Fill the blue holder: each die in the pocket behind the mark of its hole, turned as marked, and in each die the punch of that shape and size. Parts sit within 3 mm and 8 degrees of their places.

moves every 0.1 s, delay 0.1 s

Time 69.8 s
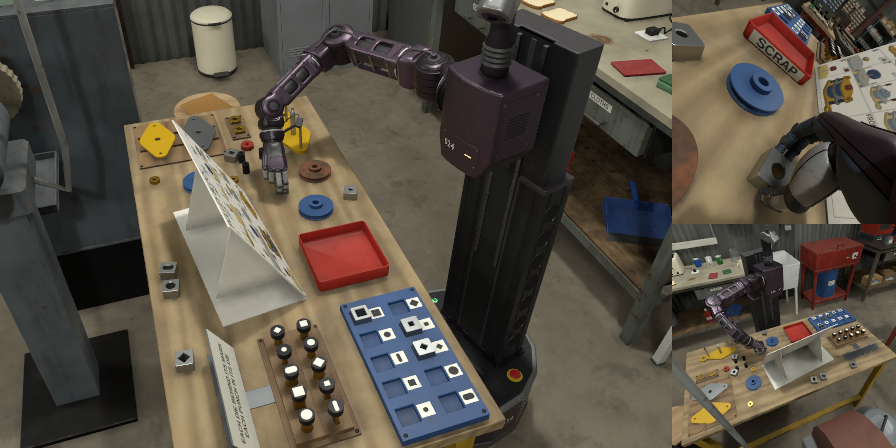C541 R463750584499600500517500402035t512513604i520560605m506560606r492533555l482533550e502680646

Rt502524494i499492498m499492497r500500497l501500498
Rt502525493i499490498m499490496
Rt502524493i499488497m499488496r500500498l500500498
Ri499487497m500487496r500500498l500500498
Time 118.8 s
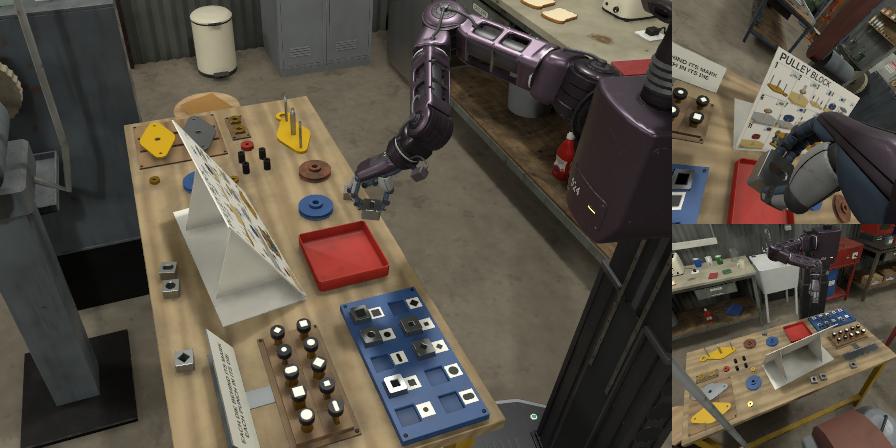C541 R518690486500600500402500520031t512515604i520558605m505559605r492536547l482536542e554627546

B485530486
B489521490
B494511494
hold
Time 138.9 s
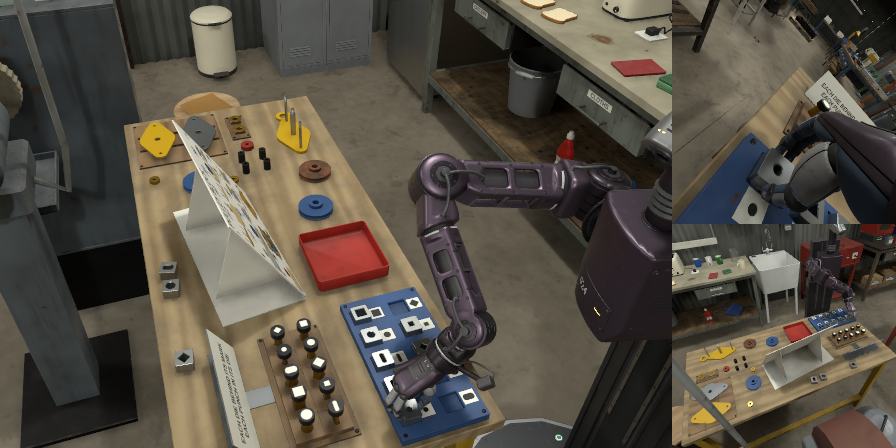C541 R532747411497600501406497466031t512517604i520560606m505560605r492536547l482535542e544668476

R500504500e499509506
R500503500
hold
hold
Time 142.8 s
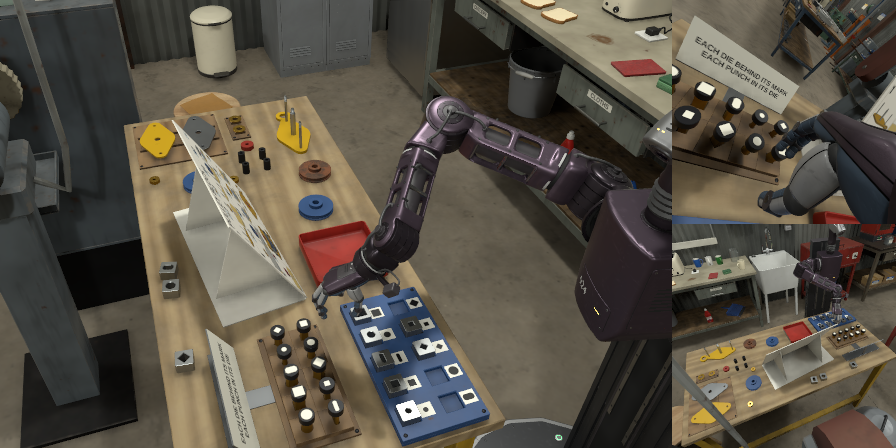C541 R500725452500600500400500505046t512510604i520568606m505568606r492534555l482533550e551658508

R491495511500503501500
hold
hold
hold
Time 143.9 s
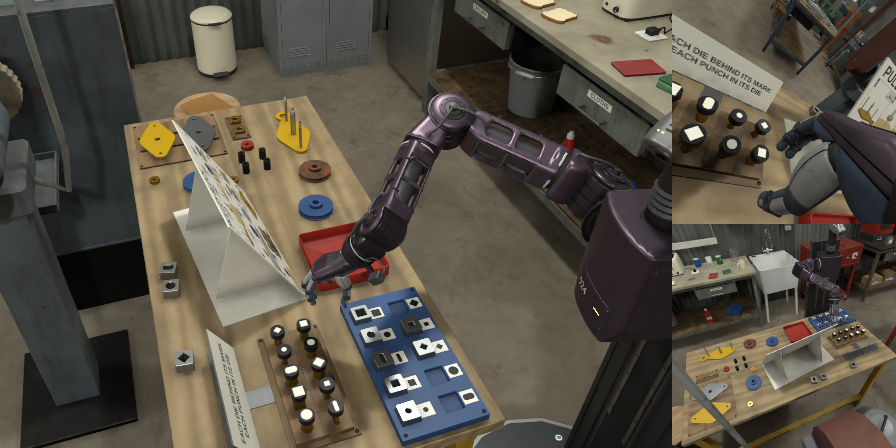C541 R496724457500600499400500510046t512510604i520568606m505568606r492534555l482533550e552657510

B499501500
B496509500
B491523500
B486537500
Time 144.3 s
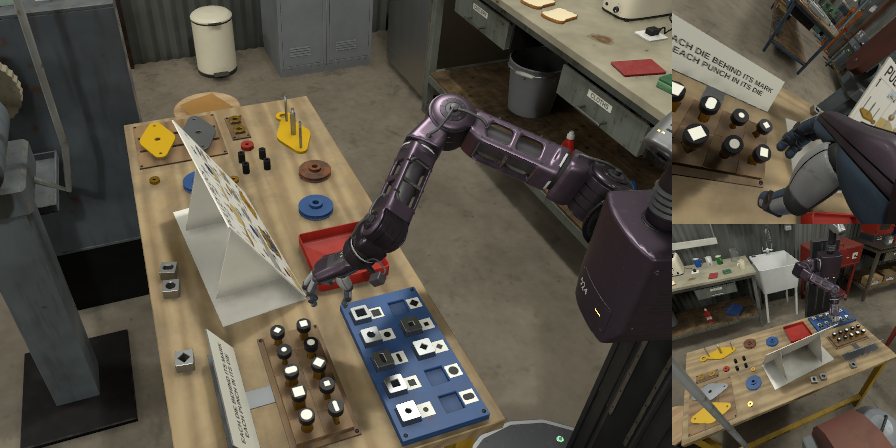C541 R497724455500600499400500510046t512510604i520568606m505568606r492534555l482533550e553657509

B481547500
B479551500
B480550500
R500500502 B483542500
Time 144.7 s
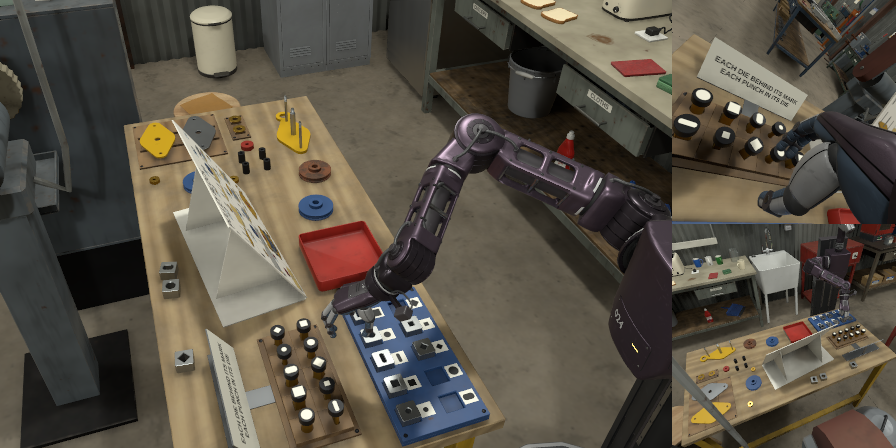C541 R505724437500600500400500510046t512510604i520568606m505568606r492534555l482533550e562657490

B487531500
B493517501
B500506500
B504503497
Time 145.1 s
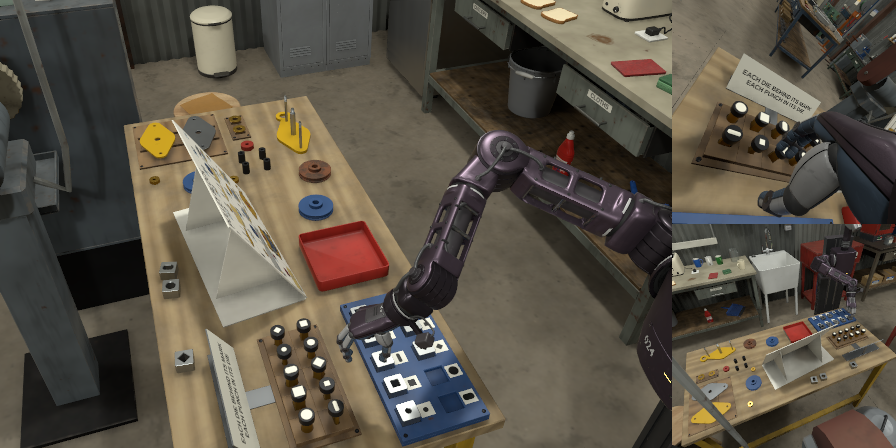C541 R512723423499600500400499510046t512510604i520568606m505568606r492534555l482533550e568657477

B508507493
B512513489
B515518486
B518522483
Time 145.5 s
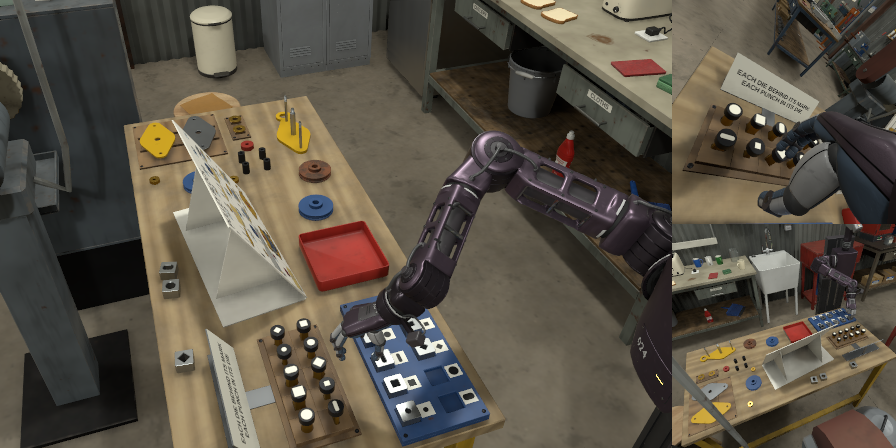C541 R509724423500600499401500512046t512510604i520568606m505568606r492534555l482533550e567657476

B522526480
B526530476
B529533473
B532536471
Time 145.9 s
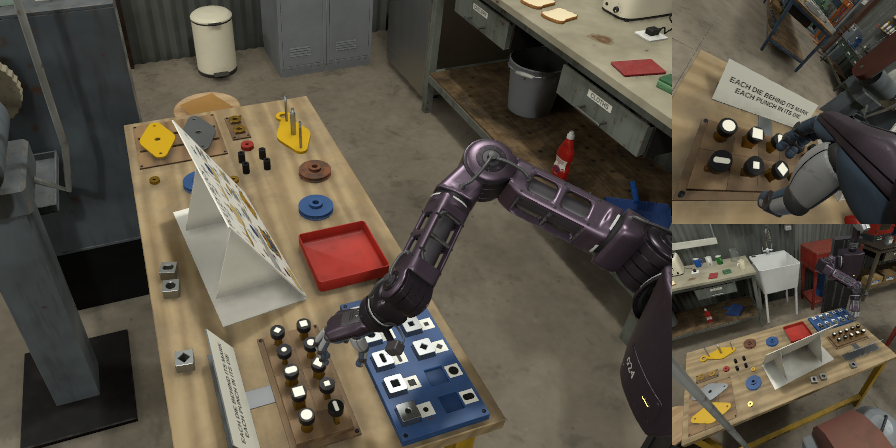C541 R501724420500600499402500519046t512510604i520568606m505568606r492534555l482533550e562657469

B535539469
B539543466
B541545464
B543548462
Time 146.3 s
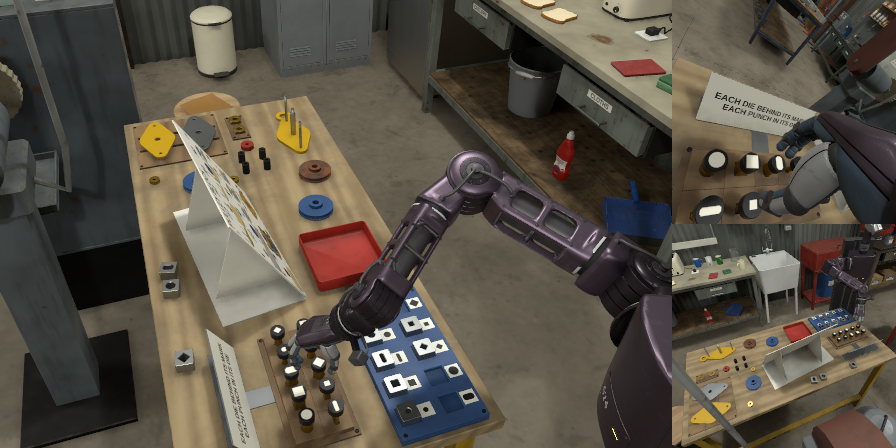C541 R488724417499600499404500528046t512510604i520568606m505568606r492534555l482533550e555657460

B544549460
B546551459
B548553457
B549554456
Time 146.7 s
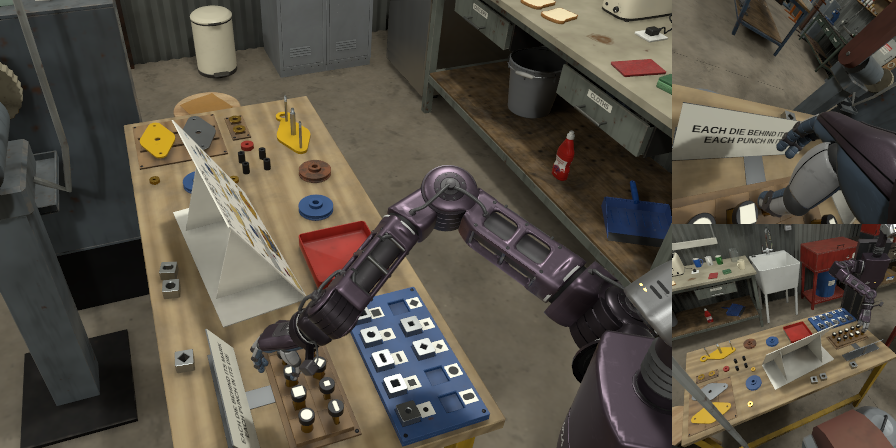C541 R472724415499600499408500539046t512510604i520568606m505568606r492534555l482533550e544657450

B549554456
B550555456
B550554456
B550554456
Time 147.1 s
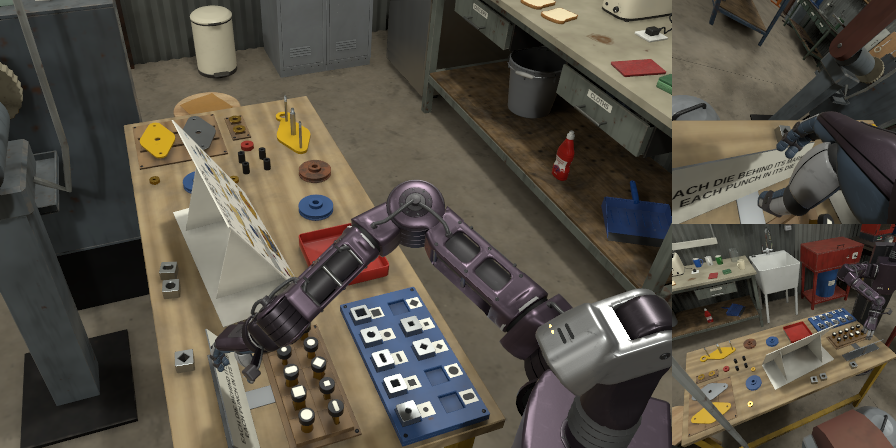C541 R456724415499600500413500550046t512510604i520568606m505568606r492534555l482533550e530657440

B550555455
B549554457
B548553457
B547551458
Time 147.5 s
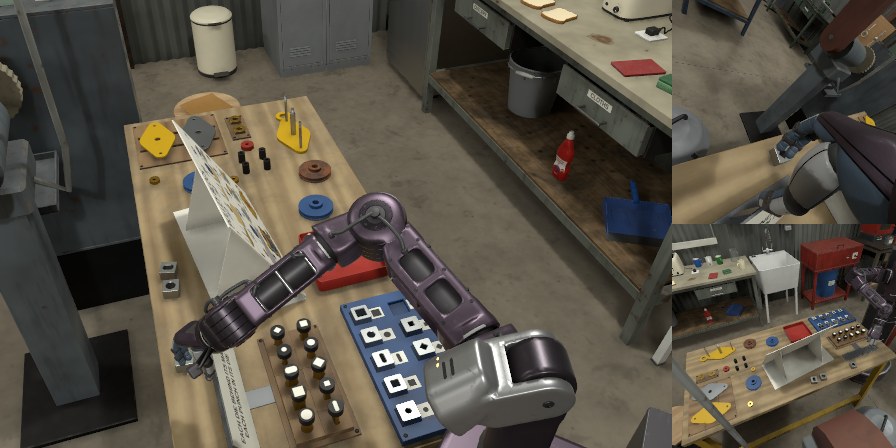C541 R439724417499600500421500561046t512510604i520568606m505568606r492534555l482533550e515657432

B544549460
B542546463
B539544465
B537542467
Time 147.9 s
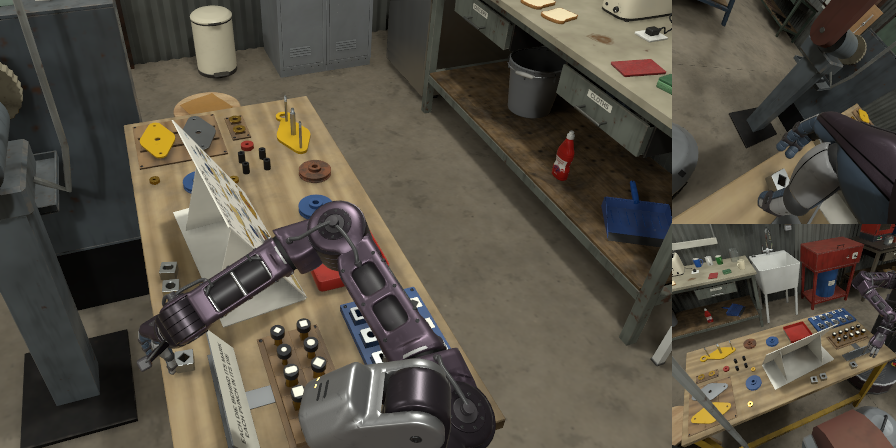C541 R421724421499600500430500571046t512510604i520568606m505568606r492534555l482533550e501657427

B535539469
B532535471
B528532474
B525529478
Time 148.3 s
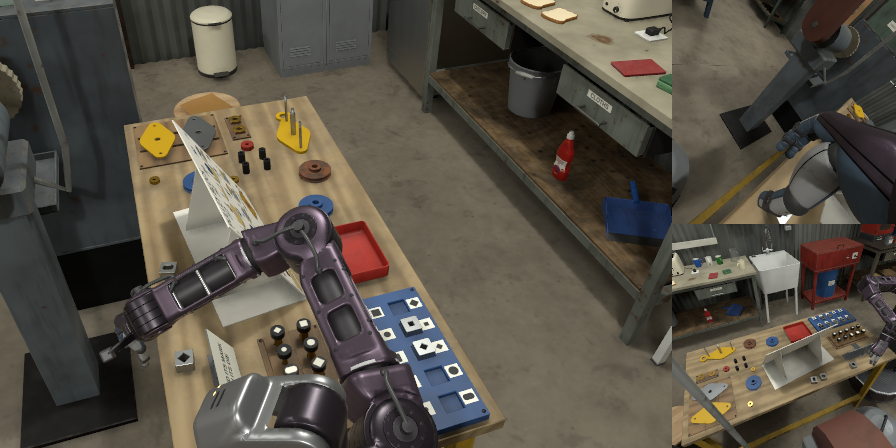C541 R410724426500600500436500577046t512510604i520568606m505568606r492534555l482533550e489657424

B521525481
B518521483
B514516486
B511512490
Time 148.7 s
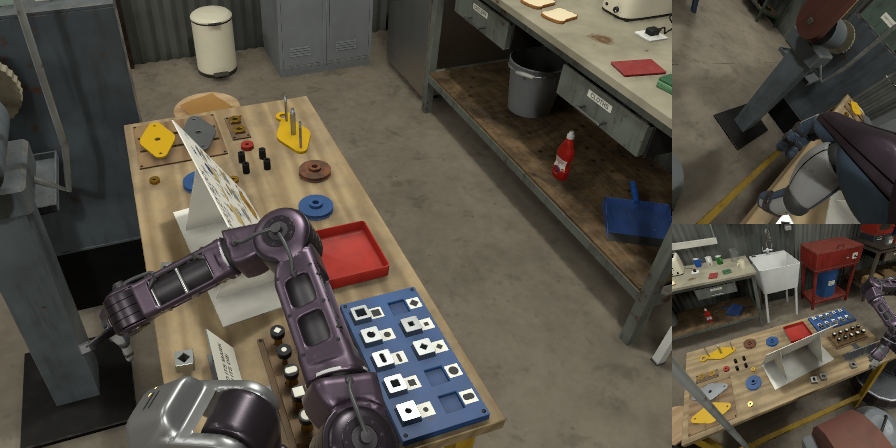C541 R403724428499600500441500580046t512510604i520568606m505568606r492534555l482533550e481657422

B507508494
hold
hold
hold
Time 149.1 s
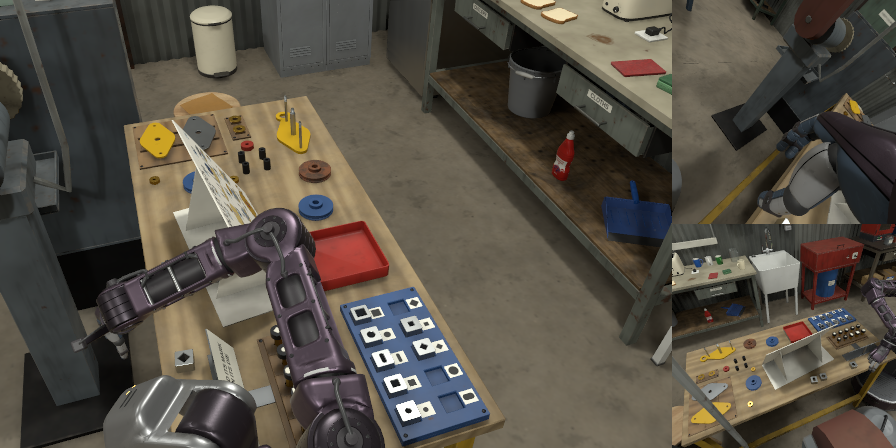C541 R401724430500600500442500582046t512510604i520568606m505568606r492534555l482533550e479657422

hold
hold
hold
hold
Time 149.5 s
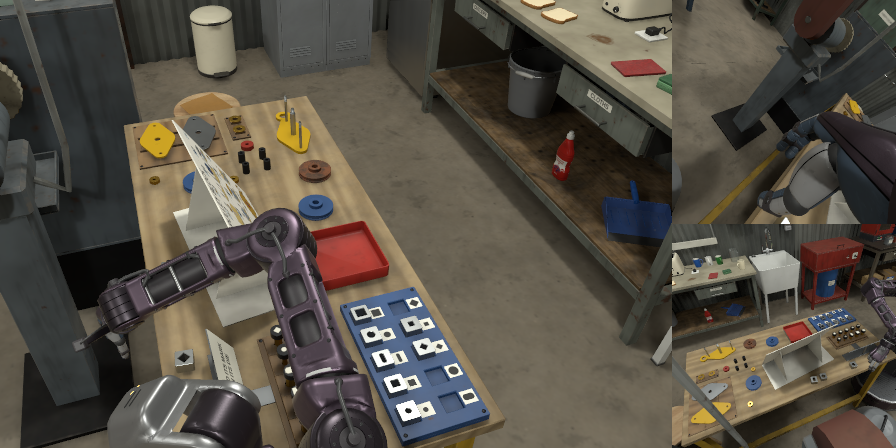C541 R401724430499600500442500582046t512510604i520568606m505568606r492534555l482533550e479657422

hold
R502501508501502501500
R503504519503503502500
R505507531505506503500
R506509538507508504500
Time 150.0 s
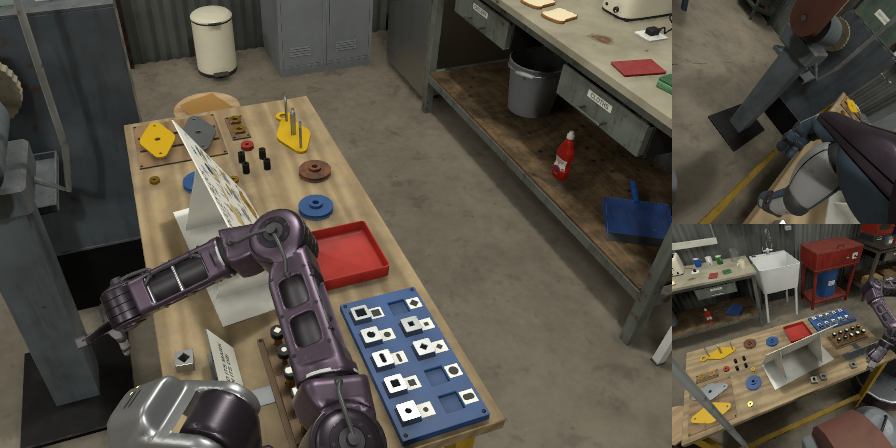C541 R402725433498600501444498583046t512510604i520568606m505568606r492534555l482533550e480658422

R507510543509510505500
R507511547510511505500e501513503
R507511549511512505500e497514502
R507511550512513505500e497520502
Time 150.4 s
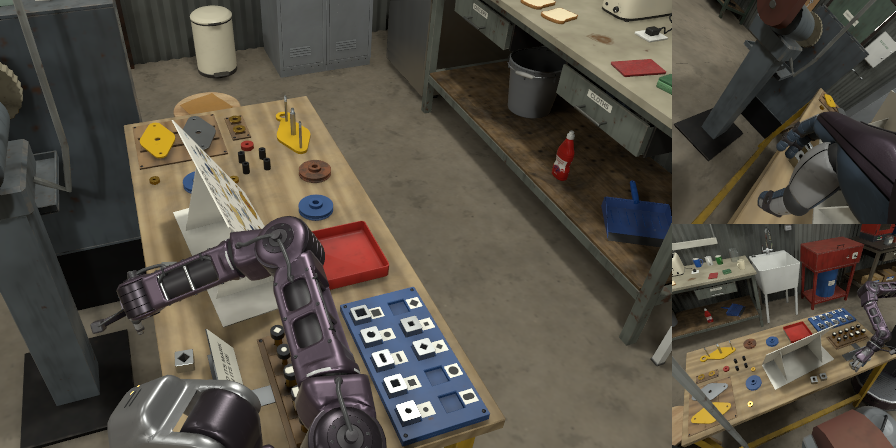C541 R404729450493599512455486588046t512510605i520568606m505568606r492534555l482533550e481663424

R507512549512513504500e496527502
R507512548512512504500
R507512544511511503500
R506514539510509502500
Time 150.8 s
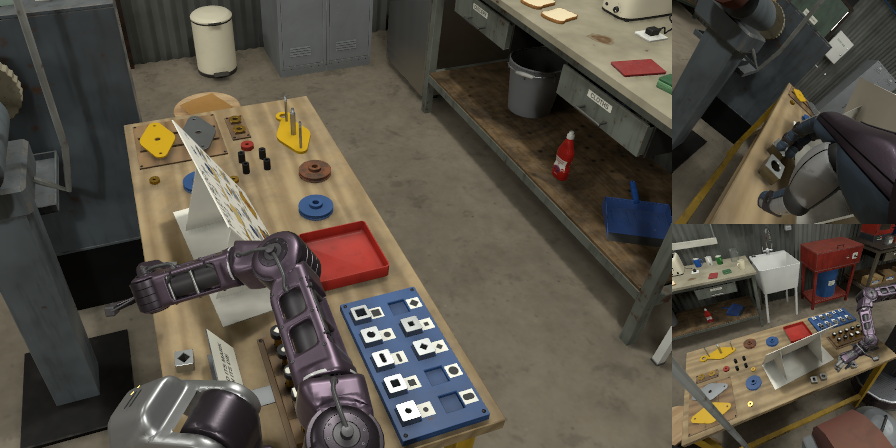C541 R407734471491596528472471591046t512510605i520568606m505568606r492534555l482533550e479672425

R504516529508507502500
R502517520506505501500
R501515510503503501500
R500512504502502501500
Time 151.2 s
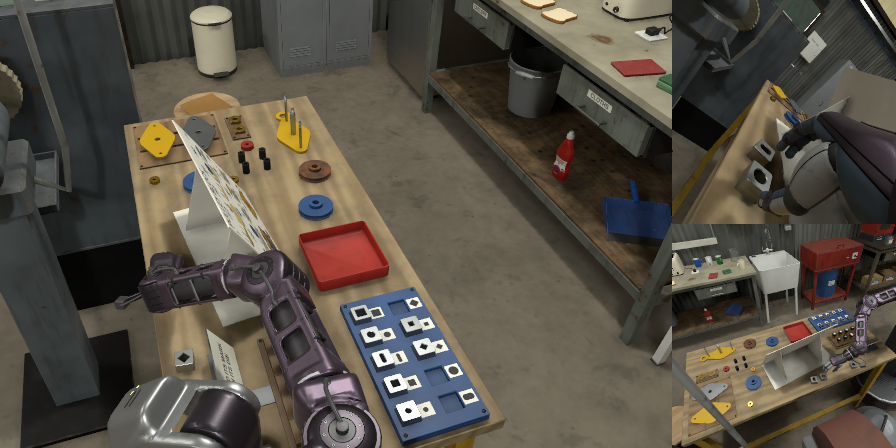C541 R409739484492592538481461590046t512510605i520568606m505568606r492534555l482533550e474681423

hold
hold
hold
R500500498t508491500i498507500m498507500
Rt509490501i497505500m498510501
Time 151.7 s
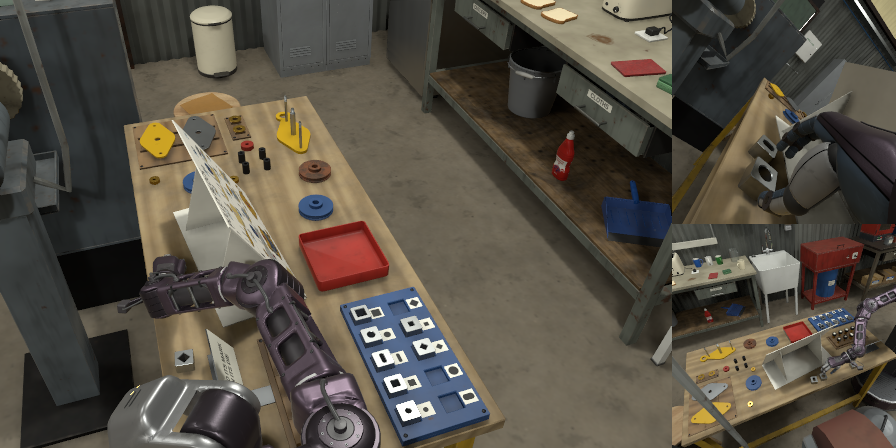C541 R409743486492591540484459590046t512510605i520568606m505568606r492534555l482533550e473684422

Rt508490500i498505500m498510500
Rt508491500i499503501m499510500
Rt508490498i500502500m500510499
Rt508490497i500503500m500510499
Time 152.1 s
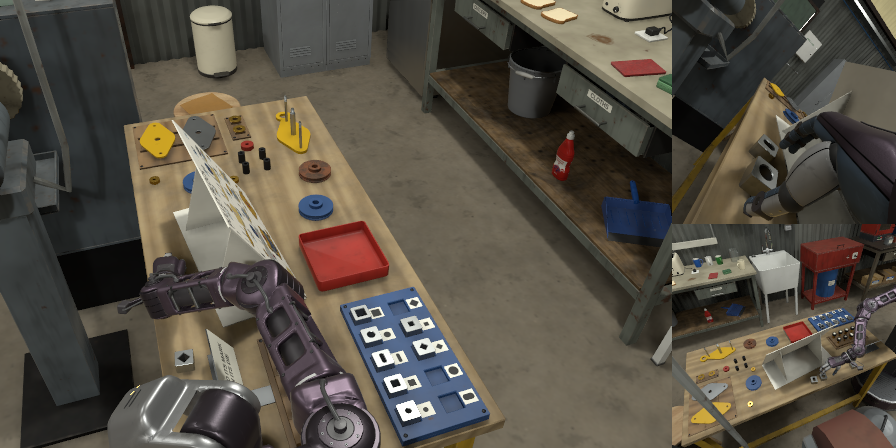C541 R409744486492591540484459590066t522499605i517574606m503579606r492534555l482533550e473684422

Rt509493497i500504500
Rt509496497i500503500
Rt509498498i500503500
Rt509499497i500503499
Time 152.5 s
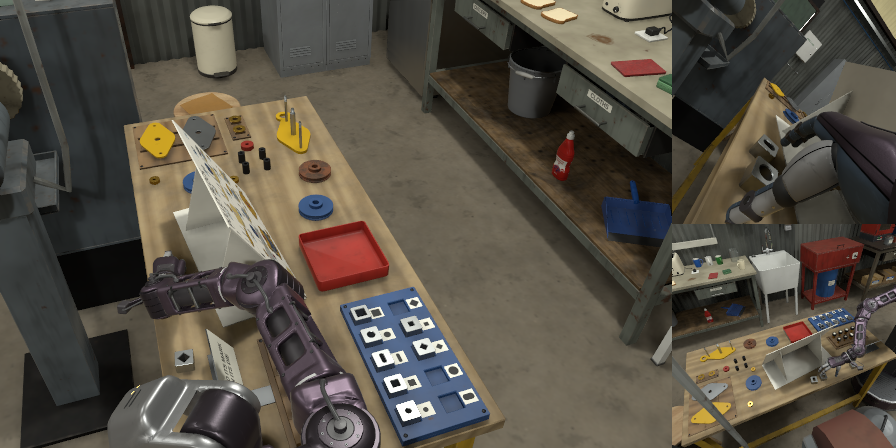C541 R409744486492591540484459590081t533489602i518579606m503589605r492534555l482533550e473684422

Rt509500498i500503500
Rt508501498
Rt506501498i500501500
R499503499t508500497i500504499
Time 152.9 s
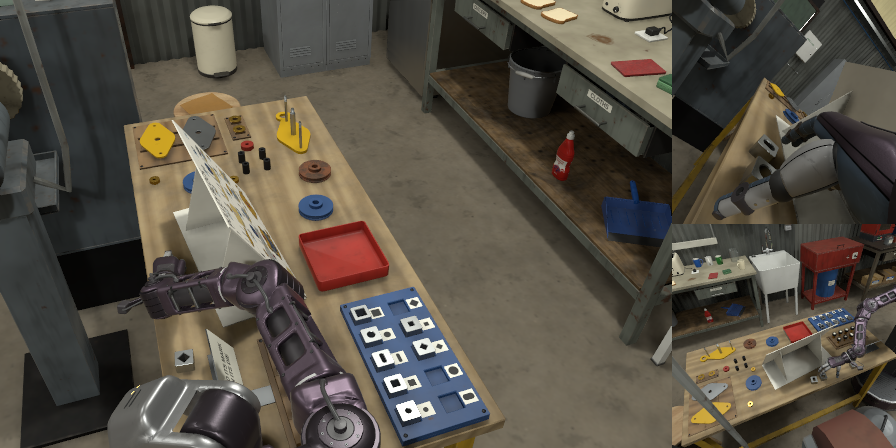C541 R409744486492591540484459590081t544488599i518582606m503589605r492534555l482533550e473684422

R499510500t508500497
R499518501t505500498i500503499
R499523501500500499500t508501496i500502499e489515493
R499523500t509501496i500501500
